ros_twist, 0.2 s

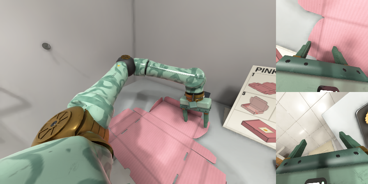R 571 -400 94, 0 0 -100, 0 100 0, 110. L 580 240 26, 11 -28 -95, -33 90 -30, 71. Base. Head 65 31. Camera 204 81 369, 37 78 -51, 90 -43 0

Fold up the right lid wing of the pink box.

right_twist: {linear: {x: 0.000, y: 0.000, z: 0.000}, angular: {x: 0.00, y: 0.00, z: 0.00}}
right_gripper: {position: 0.110}
left_twist: {linear: {x: 0.001, y: 0.003, z: 0.003}, angular: {x: -0.02, y: -0.01, z: 0.00}}
left_gripper: {position: 0.068}
cmd_vel: {linear: {x: 0.000, y: 0.000}, angular: {z: 0.00}}
head: {pan: 0.00, tilt: 0.00}
